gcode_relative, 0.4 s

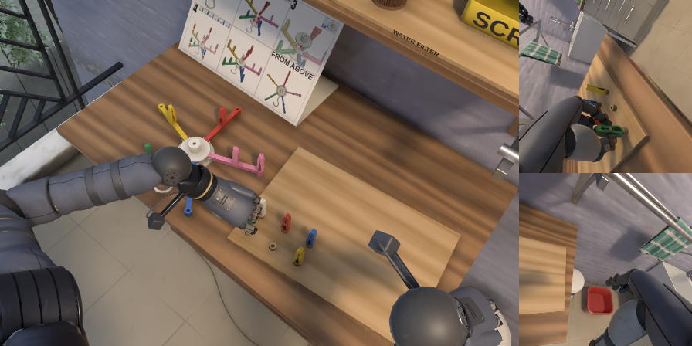R 561 29 282, 0 0 -100, 100 0 0, 96, tips 15 -12 123, 21 106 124, 4 106 125, -13 107 122, -28 104 102. L 429 400 53, 41 17 -90, -50 86 -7, 0, tips 21 -43 123, 22 -72 127, 5 -36 72, -10 -40 66, -21 -39 60. Camera 226 -43 957, 26 49 -83, 91 -40 4

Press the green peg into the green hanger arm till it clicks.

T2 G91 G1 X-1.7 Y2.2 Z17.1 A-0.2 B-0.2 C0.3 S0.0
T2 M100 (thumb) 1.7 -2.8 -1.5
